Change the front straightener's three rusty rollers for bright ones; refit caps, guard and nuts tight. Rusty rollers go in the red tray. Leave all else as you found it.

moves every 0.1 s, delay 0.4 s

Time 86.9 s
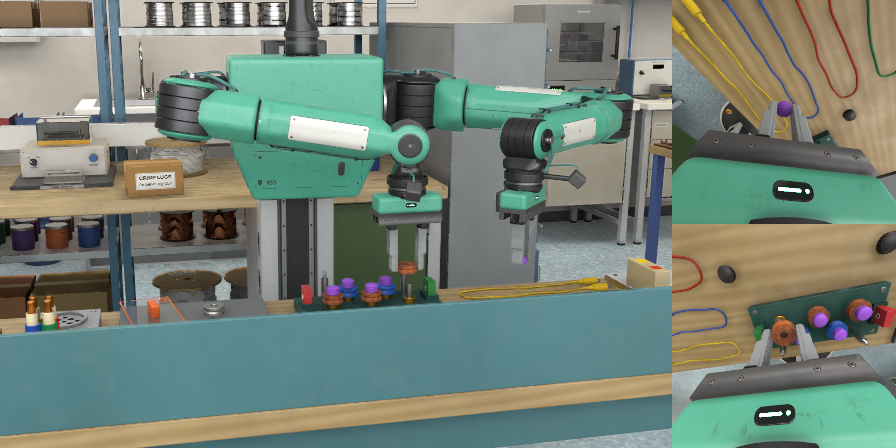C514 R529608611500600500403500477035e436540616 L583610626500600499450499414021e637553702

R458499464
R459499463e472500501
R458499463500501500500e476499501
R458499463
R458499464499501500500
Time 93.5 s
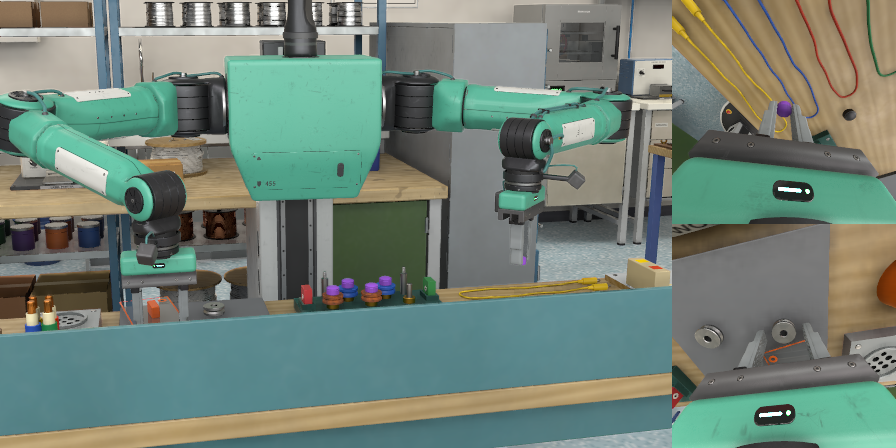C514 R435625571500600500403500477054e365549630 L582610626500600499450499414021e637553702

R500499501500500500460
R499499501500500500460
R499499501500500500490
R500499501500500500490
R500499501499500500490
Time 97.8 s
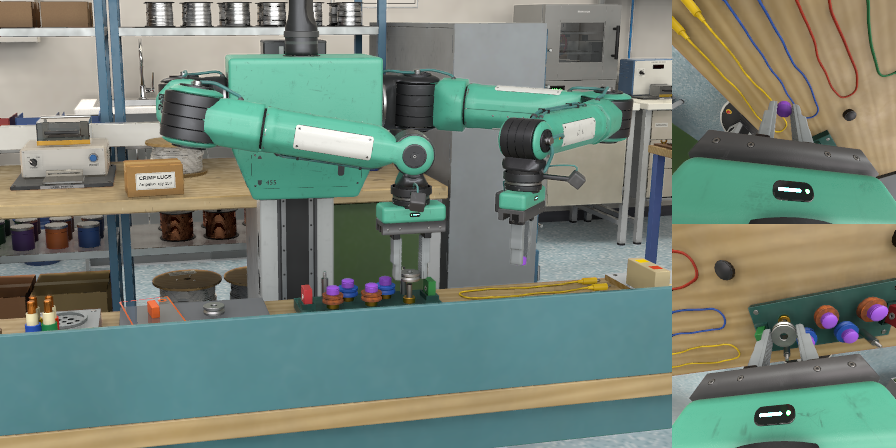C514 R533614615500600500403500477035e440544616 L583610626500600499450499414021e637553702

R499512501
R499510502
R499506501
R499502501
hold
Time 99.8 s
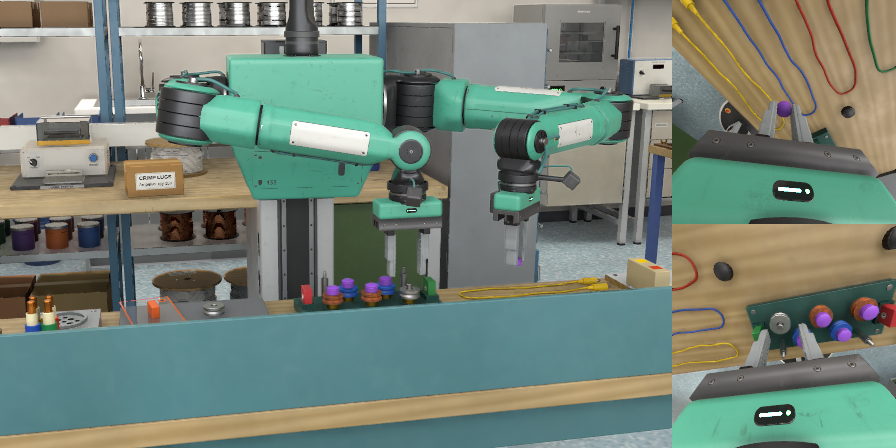C514 R529609614500600499403500477043e435541615 L577610625500600499450499414021e635553698

R447498489 L447499489e472503459
R446500489 L448501489e468505459
R446500488 L450502489e469504463
R447499488 L460505492e473504471
R450500490 L472508495
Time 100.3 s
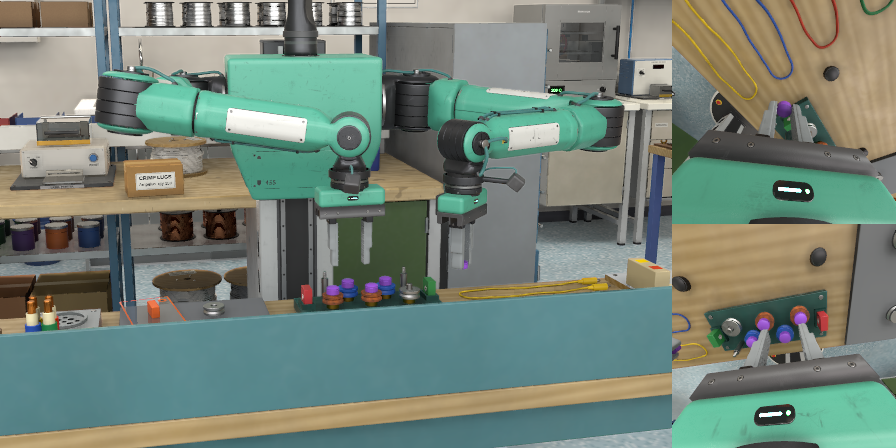C514 R505606608501600500403501477043e414538614 L553610619501600499450500414021e626554681

R460498492 L486507498
R470500494 L495506501
R482499496
R491499498 L501500501
R497499500
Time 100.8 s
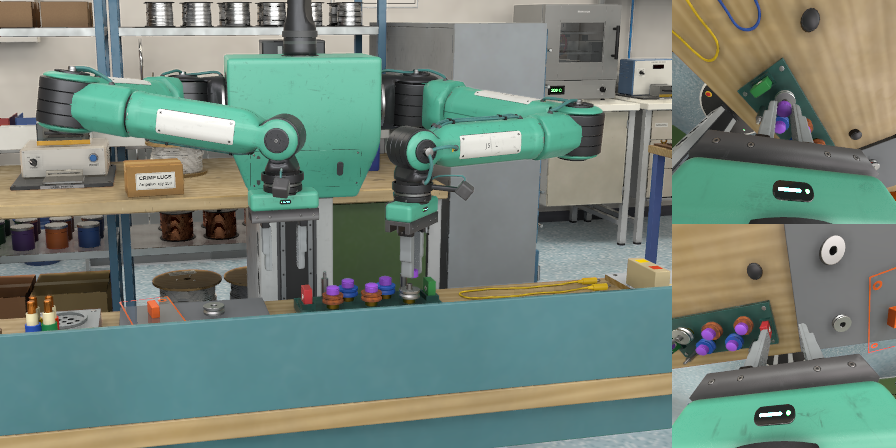C514 R476606601501600500403501477043e385538620 L532613614501600499449499414021e611556663

hold
hold
hold
hold
L501499501
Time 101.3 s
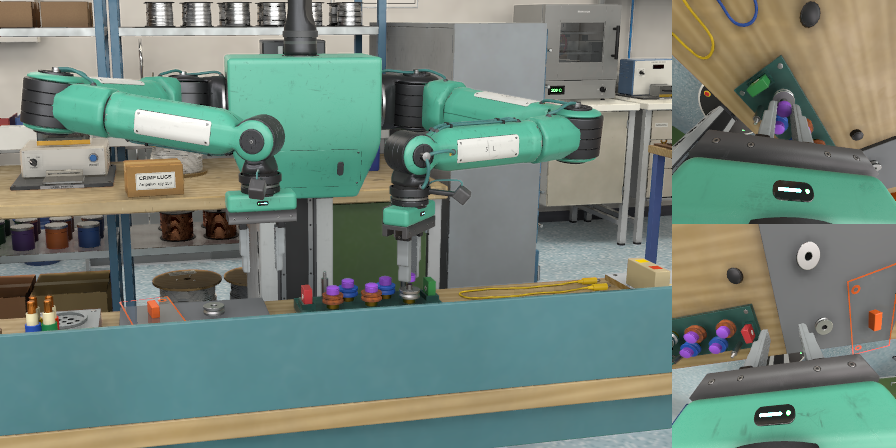C514 R471606599500600500403500477043e381538622 L532614614500600499449499414021e611557663

R501499501
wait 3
L500503501
L500507501
L500508501
L499507501
hold
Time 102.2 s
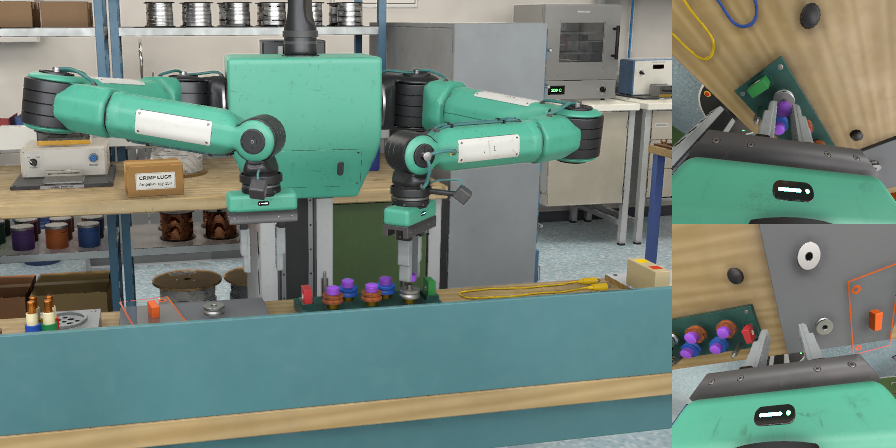C514 R471606599500600500403500477043e381538622 L533614614500600499450499414021e612557663

hold
L500500501
hold
hold
hold
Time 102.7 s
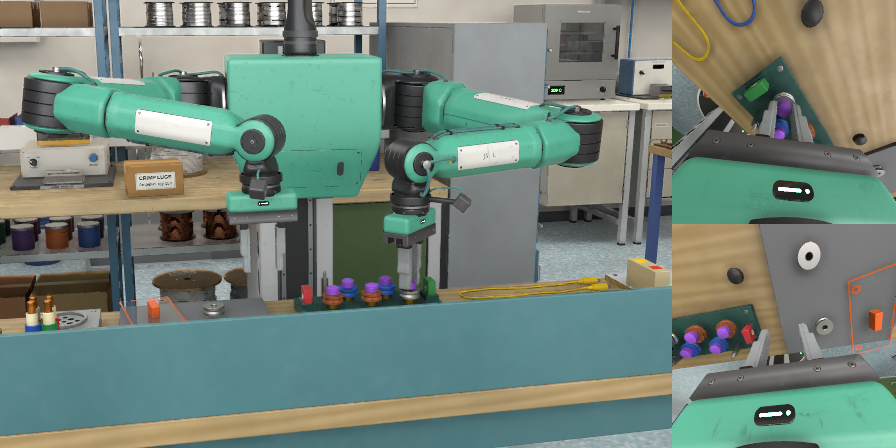C514 R471606599500600500403500477043e381538622 L533617614500600499449499414021e611559663

L500500501501500500510
L500500501501500500507
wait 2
L500496501
L500491501
L500489501
L500490501
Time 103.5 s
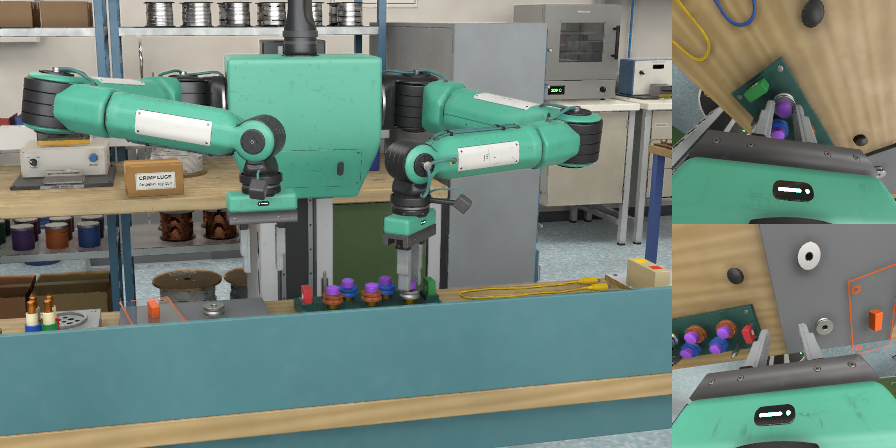C514 R471606599500600500403500477043e381538622 L533618614500600500450500414028e611559663

L500493501
hold
L500499501
L500500501500500500472
hold
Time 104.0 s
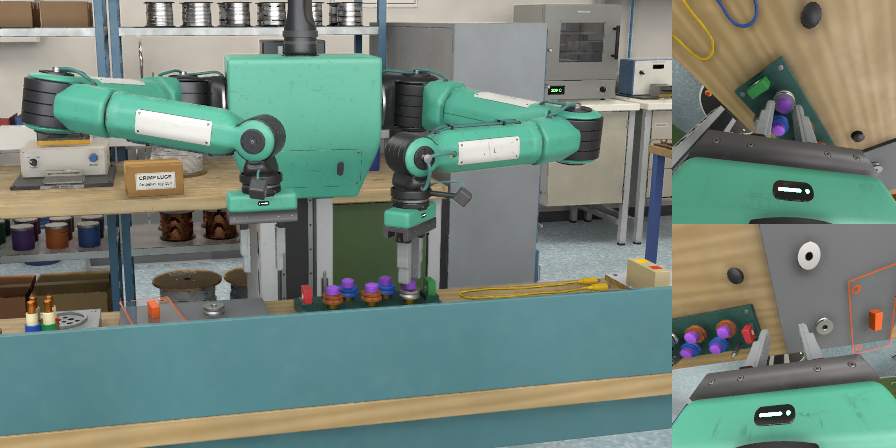C514 R471606599500600500403500477043e381538622 L533614614500600500449500414028e611557663

L500499501
hold
hold
L500501501
L500504501
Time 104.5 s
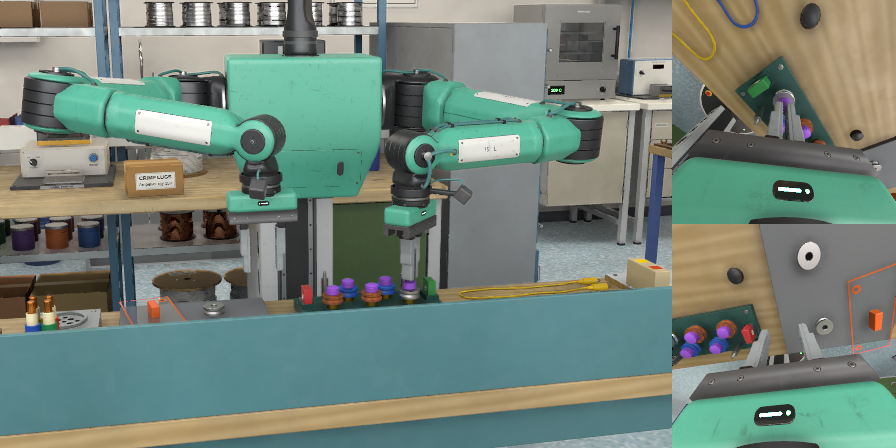C514 R471606599500600500403500477043e381538622 L533614614500600500449500414000e611557663

L500507501
L500508501
L500510501
R500500501 L500513501
L500514501
L500516501
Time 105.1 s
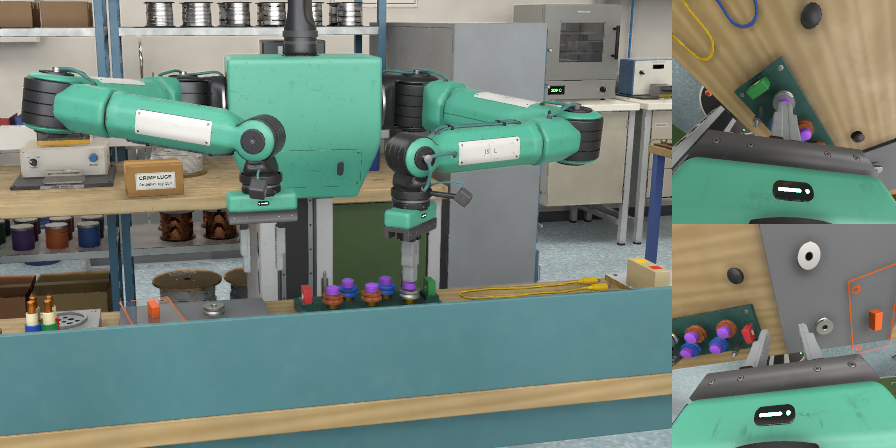C514 R471606599500600500403500477043e381538622 L533615614500600500450500414000e611558663

hold
hold
L500511501
L500505501
L500501501
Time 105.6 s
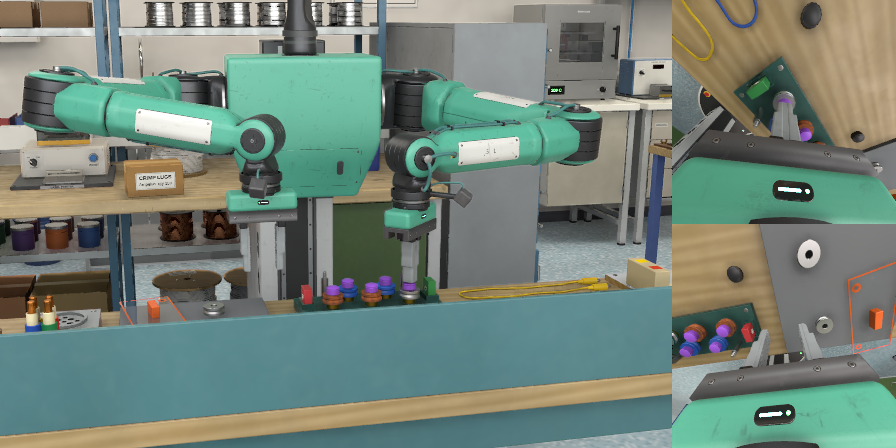C514 R471606600500600500403500477043e381539622 L533615614500600499450499414000e611558663

L500497501500500500530
L500496501e501495500
hold
hold
L499500501
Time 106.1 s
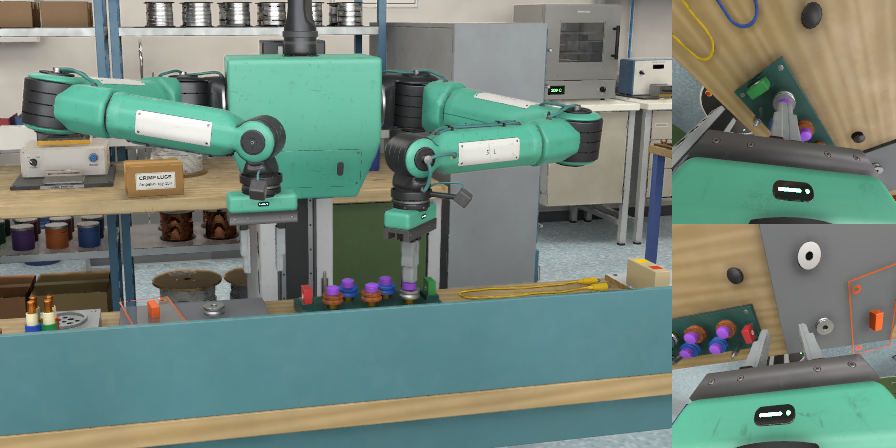C514 R471606599500600500403500477043e381539622 L533615614500600500450500414010e611558663

L499504501
L500509501
L500508501
L500505501
hold
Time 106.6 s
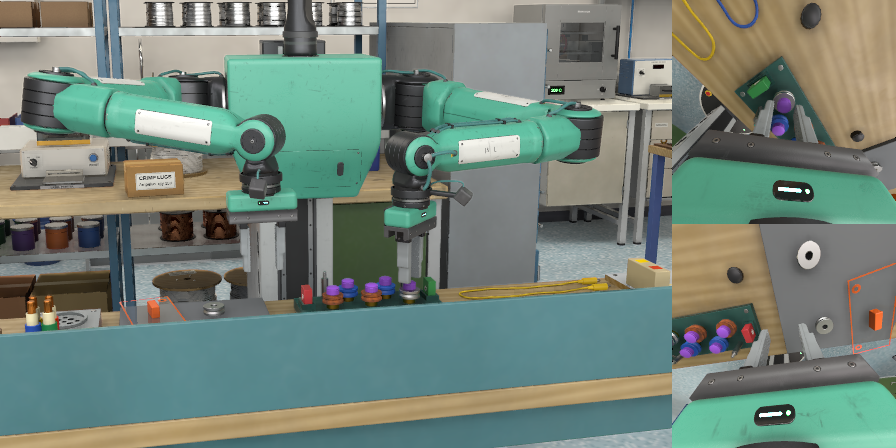C514 R471606599500600500403500477043e381538622 L533615614500600500450500414030e611557663

hold
L500500501499500500470
hold
hold
hold
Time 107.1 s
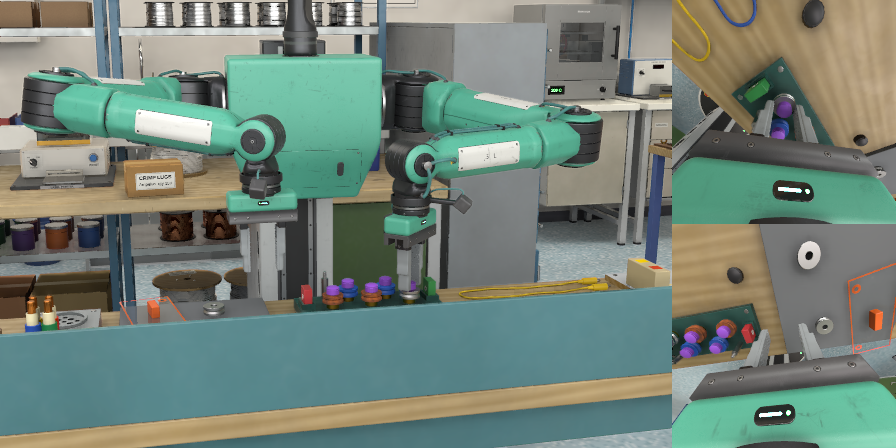C514 R471606599500600500403500477043e381538622 L533618614500600500450500414030e611559663

L500499501
L500498501
L500496501
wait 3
L500496501500500500513
hold
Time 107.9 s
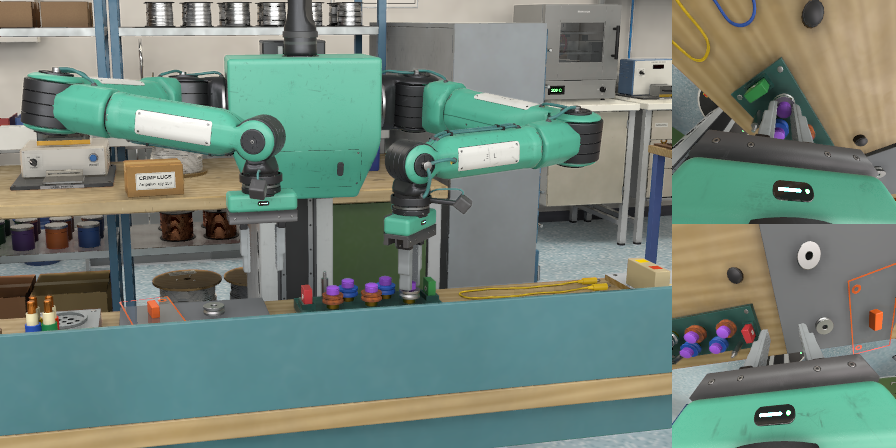C514 R471606599500600500403500477043e381539622 L533618614500600499450500414021e611559664

hold
hold
L499497501
L499490501
L492486499500505500500
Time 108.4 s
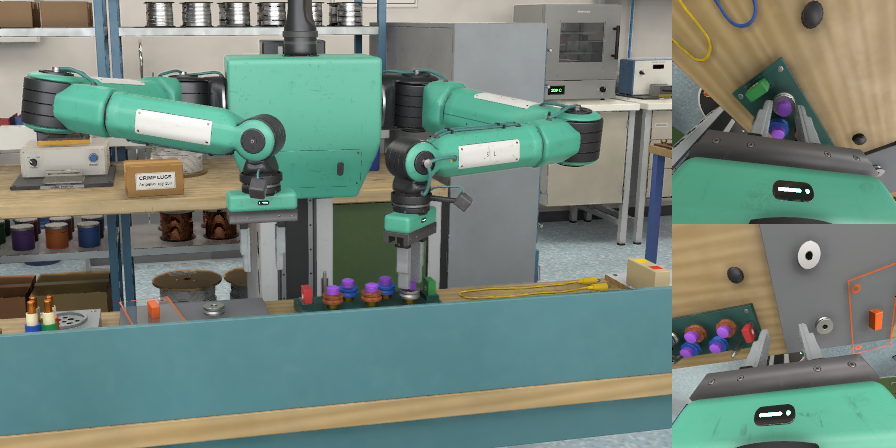C514 R471606599500600500403500477043e381538622 L533617614500600499450500414034e611558664

L478486496500512500500
L466491494500518500500
L461499492500520500500
L468508494500518500500e473501480
L482514497500514500500e484503489
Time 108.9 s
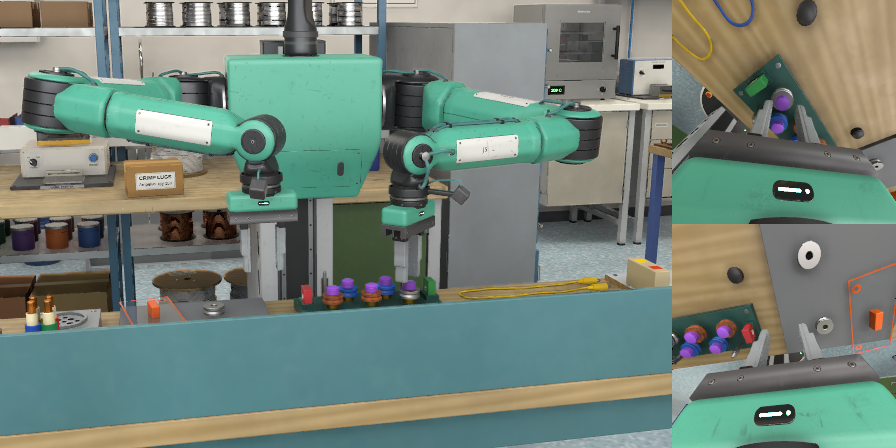C514 R471606600500600500403500477043e381539622 L529613613500600499443500418034e609557661

L494513500500509500500e493507496
L500509501
L500505501
hold
hold
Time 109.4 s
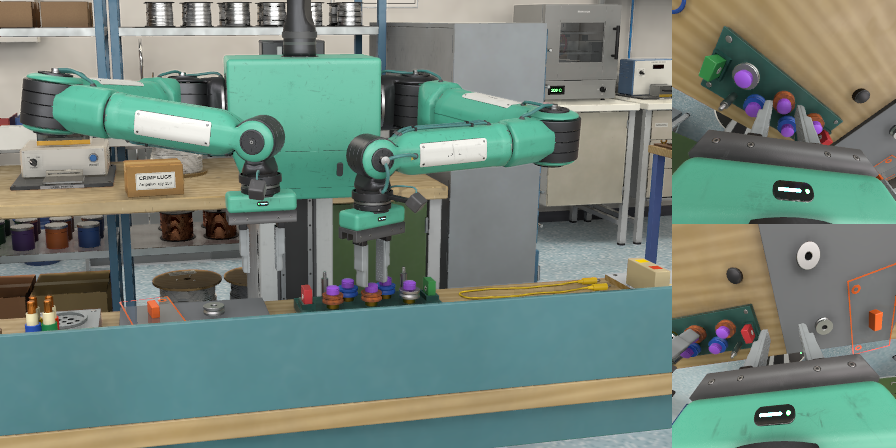C514 R471606599500600500403500477043e381538622 L516616610500600500423500437034e598558653

L500499501499500500466
hold
hold
L500499501
hold
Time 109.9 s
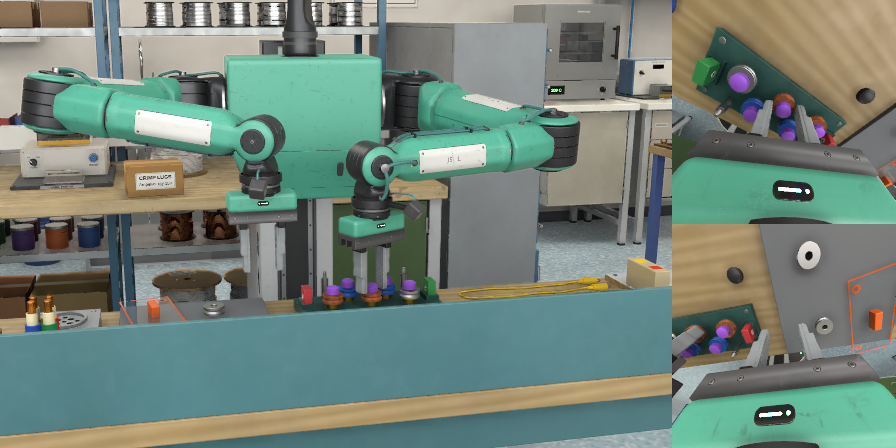C514 R471606599500600500403500477043e381539622 L516618610500600500422500437022e598559653

hold
R500499501 L500496501
L500493501
L500490501
R501498502 L500486501
R507498504 L502480501
R515499505 L506484503
R529500507 L520489505
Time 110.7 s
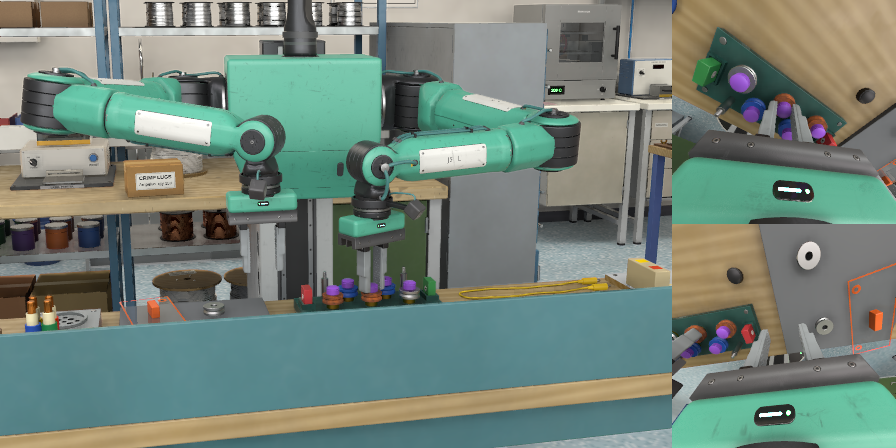C514 R471606599500600500403500477043e381539622 L516618610500600500422500437021e598559653

R542500511e539499487 L535493508
R552499515e546496487 L547496512
R555499516 L553497514
R555500515 L554499515e536497536
R554502514 L553499514
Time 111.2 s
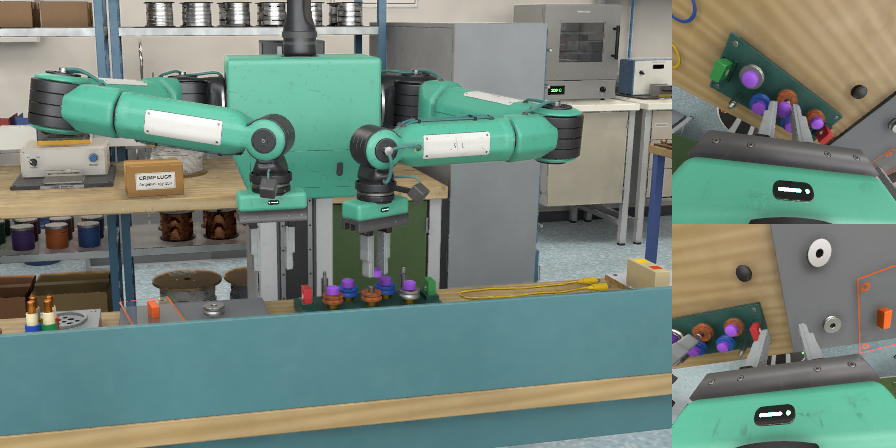C514 R479606601500600500403500477043e391538618 L521611611500600499422500437021e605555657

R549509513 L552499513
R541517512 L550499513
R524521507 L541499511
R509522503 L530499508
R500521501 L517499505
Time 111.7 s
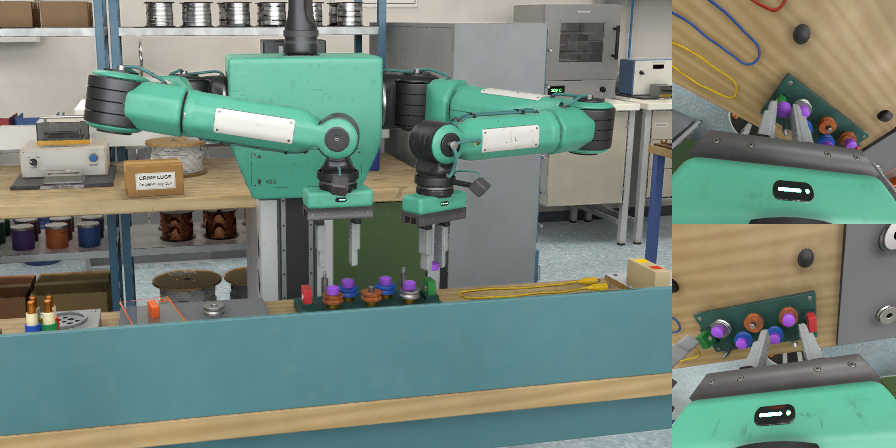C514 R508607609500600500403500477043e417539614 L549610618500600499422499437021e624554677

R498519501 L507499503
R498514500 L502499502
R499508501
hold
R499500501
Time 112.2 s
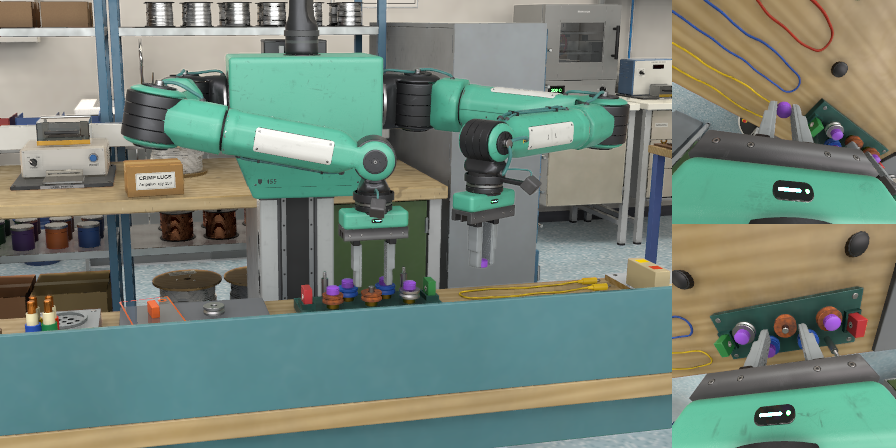C514 R517618612500600500403500477043e425545614 L566610622500600499422500437021e631554689

hold
R499499500500500500460 L499499500
R499499501500500500460
R499499501500500500462
hold
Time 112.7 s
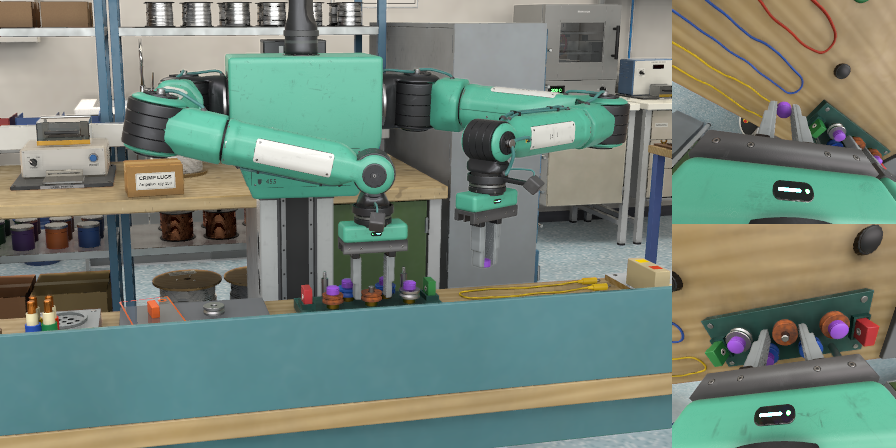C514 R517622611500600500403500477043e425547614 L566610622500600499422500437021e631554689

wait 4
L498499501
hold
hold
hold
R500494501
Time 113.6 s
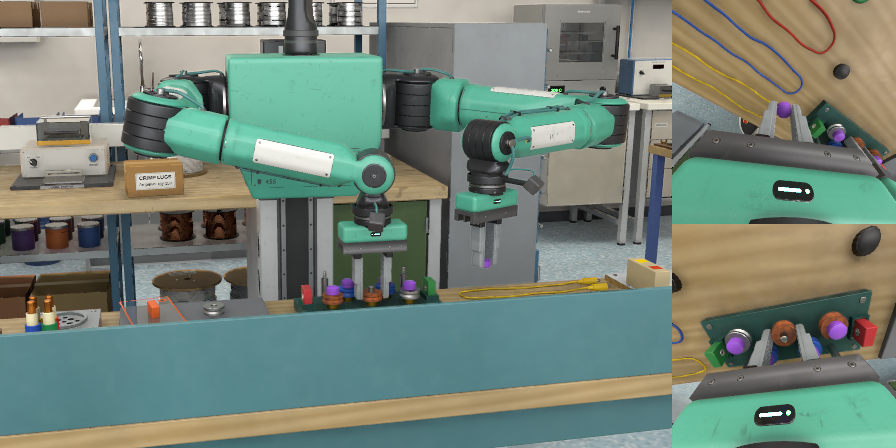C514 R517622611500600500403500477035e425547614 L566610622500600499422500437021e631554689

R500488502
R500481502 L499498501
R499477501
R497473498
R492471492
R482476479
R472482467
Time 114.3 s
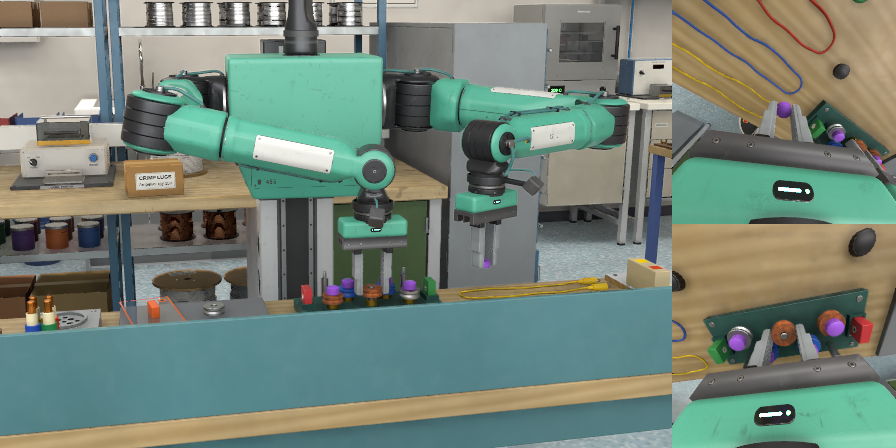C514 R517618611500600500403500477035e425544614 L566610622500600499422500437021e631554689

R466489459
R465495458
R465499458
R466499458
R465499457499501500500
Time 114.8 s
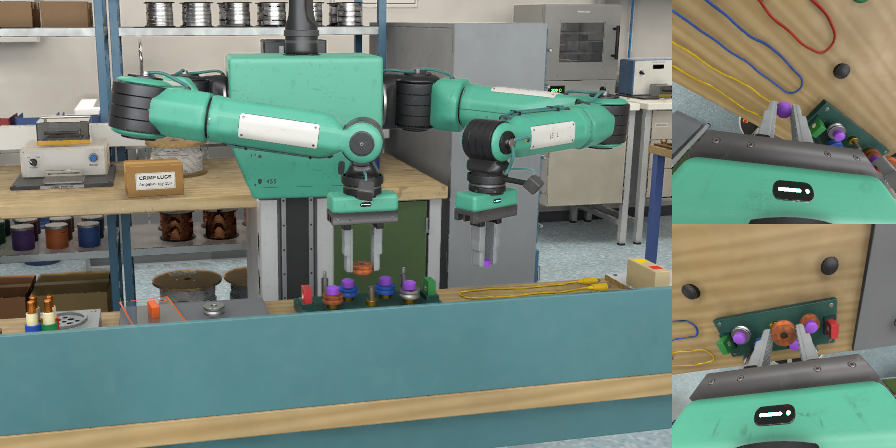C514 R509607601500600500403500477035e415539614 L566610622500600499422500437021e631554689

R465499458
R465499458e489502502
R465498458e494501501 Le500497499
R465498457e498503500
R465498458e500504500
